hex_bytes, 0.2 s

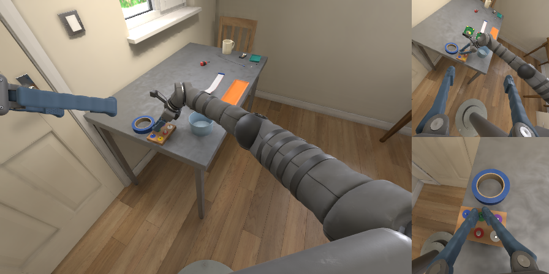R -235 583 595, -60 80 7, 11 0 99, 9. L -234 205 261, 32 66 67, 95 -22 -24, 124. Camera 625, 0 74 67, 100 0 0

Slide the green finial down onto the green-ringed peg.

7F6809813800800800FFF800800800800800800000
